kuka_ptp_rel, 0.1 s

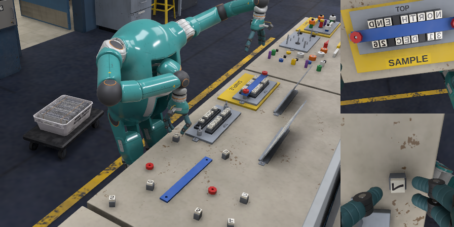R joints 81 62 -67 125 87 -89 -119, 364 -156 60, -1 -1 -100, -94 -33 1, 35, tips 0 -26 146, 12 26 147, -12 25 147. L joints -25 93 62 106 -76 114 -73, 276 517 248, 1 0 -100, 3 -100 0, 126, tips 0 75 145, 12 -74 147, -12 -74 147. Torso joints 470. Base. Camera 1284 -1199 954, -58 63 -51, 72 70 4

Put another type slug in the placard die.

R: PTP_REL {A1 -0.78, A2 -0.31, A3 -0.58, A4 -0.08, A5 -1.18, A6 0.53, A7 0.31}
R: GRIP(35.0)
